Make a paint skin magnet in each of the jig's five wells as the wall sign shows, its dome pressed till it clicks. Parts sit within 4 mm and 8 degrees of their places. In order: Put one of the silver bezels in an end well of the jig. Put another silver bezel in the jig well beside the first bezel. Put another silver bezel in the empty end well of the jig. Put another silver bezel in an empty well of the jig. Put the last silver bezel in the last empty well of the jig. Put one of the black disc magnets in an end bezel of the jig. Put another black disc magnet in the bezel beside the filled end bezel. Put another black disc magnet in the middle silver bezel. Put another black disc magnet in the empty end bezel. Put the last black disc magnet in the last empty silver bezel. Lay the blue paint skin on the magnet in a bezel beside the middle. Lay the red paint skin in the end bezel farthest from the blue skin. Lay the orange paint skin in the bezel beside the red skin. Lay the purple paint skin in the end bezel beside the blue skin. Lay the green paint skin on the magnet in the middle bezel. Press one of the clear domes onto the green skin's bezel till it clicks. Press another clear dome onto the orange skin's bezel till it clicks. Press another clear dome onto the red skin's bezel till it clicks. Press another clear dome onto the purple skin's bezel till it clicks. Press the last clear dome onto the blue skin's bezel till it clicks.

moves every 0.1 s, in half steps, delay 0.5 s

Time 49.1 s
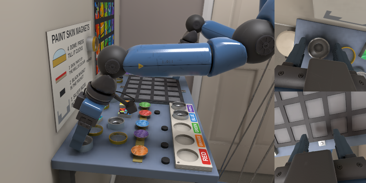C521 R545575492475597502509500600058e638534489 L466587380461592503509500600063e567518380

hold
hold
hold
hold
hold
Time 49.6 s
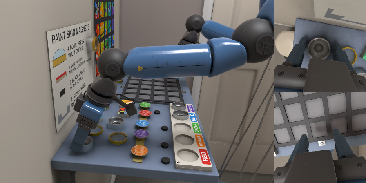C521 R545575492475597502509500600058e638534489 L466588380462592504509500600063e567517380

hold
L500498500
L500486500501500502492
L504472499
L524456496
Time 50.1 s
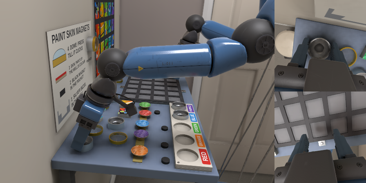C521 R545575492475597502509500600058e638534489 L466588380462592504509500600051e567517380

L547446495
L573460490
L592478486
R500498500 L601494485
L601500485499500498500
L601502485
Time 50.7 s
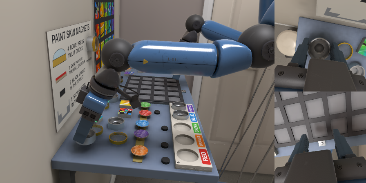C521 R545575492475597502509500600058e638534489 L471579379461592504509499600050e574522380

L601502487
L601502487
L601502485
L599502486
L595504487
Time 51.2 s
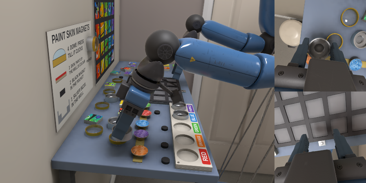C521 R545575492475597502509500600058e638534489 L498576375461592504509500600050e600533380

L578514489
L559522493
L534522495
L514520497
L504512499
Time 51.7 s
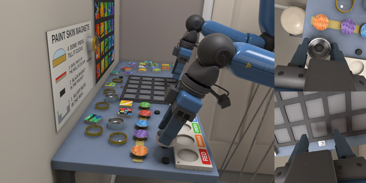C521 R545575492475597502509500600058e638534489 L525577372461592504509500600050e626535382

hold
hold
hold
hold
hold
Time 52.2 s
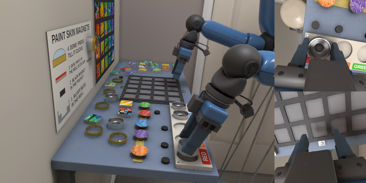C521 R545575492475597502509500600058e638534489 L534582370461592504509500600050e635534384

L500498500
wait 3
L500508500
L500516500
L500518500
L502518499
L500512500
L500506500
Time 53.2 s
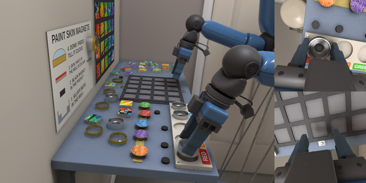C521 R545575492475597502509500600058e638534489 L534582370461592504509500600050e635534384

hold
hold
hold
L500500500498500501510
L500500500498500501508
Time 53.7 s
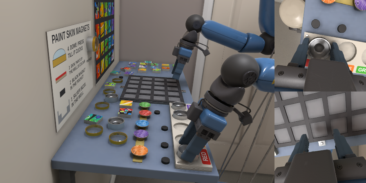C521 R545575492475597502509500600058e638534489 L534586370461592504509500600050e635534384

hold
hold
hold
hold
hold
hold
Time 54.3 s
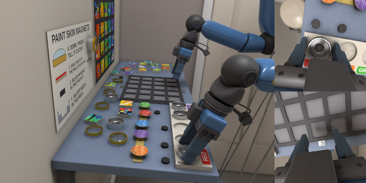C521 R545575492475597502509500600058e638534489 L534586370461592503509500600060e635534384

L500488500
L499472503
L489452510
L473440522501500497505
L452450539501500496500
L433470552500500494500
L425488559499500492500
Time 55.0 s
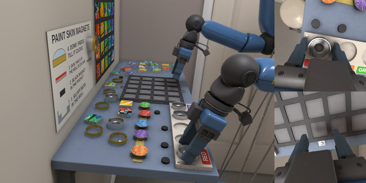C521 R545575492475597502509500600058e638534489 L534585370461592503509500600058e635534384

L423496560499500492500
L425498561500500494500
L425498561500500494500
L425498561500500494500
L425500559500502494500
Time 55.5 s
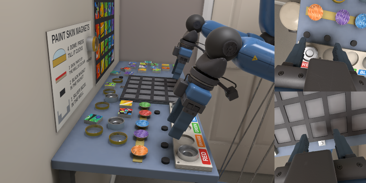C521 R545575492475597502509500600058e638534489 L522573380465593503508500600063e618535381

L427506558501502496500
L432514554501500496500
L449528542501500496500
L466536526
L485534511
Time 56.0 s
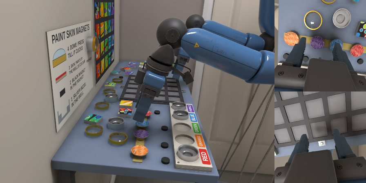C521 R545575492475597502509500600058e638534489 L501573397471596502508500600063e593531386

L497522503500500500500
L502510499
hold
hold
L500500500
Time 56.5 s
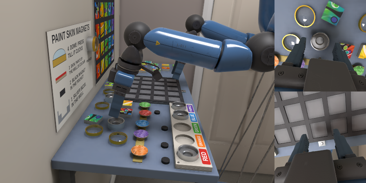C521 R545575492475597502509500600058e638534489 L486580408475597502509500600063e579525390

L500502500
L500508500
L499516498
L499522498
L500522500
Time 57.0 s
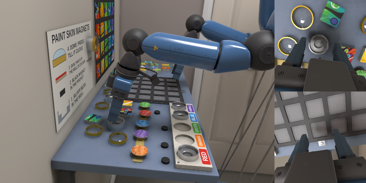C521 R545575492475597502509500600058e638534489 L486582409475597502509500600063e579525390

L500518500
L500510500
L500504500
hold
hold
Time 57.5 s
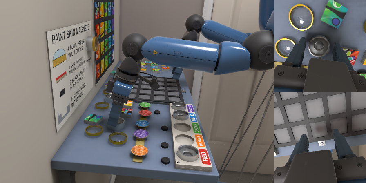C521 R545575492475597502509500600058e638534489 L486587408475597502509500600063e579524390

L500500500500500500481
hold
hold
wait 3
L500496500
L502486499500500500492
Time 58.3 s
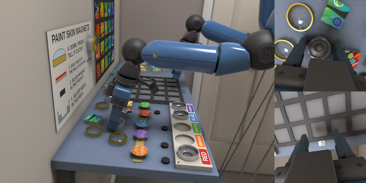C521 R545575492475597502509500600058e638534489 L486588408475597502509500600063e578524391

L504474499
L518458492
L539446485
L563460475
L582478466
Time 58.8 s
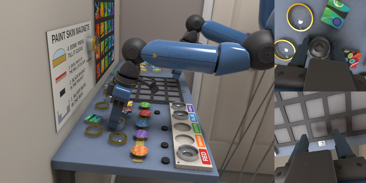C521 R545575492475597502509500600058e638534489 L486587408475597502509500600051e579524390

L591492463
L591500463
L591502463
L591502463
L589504464
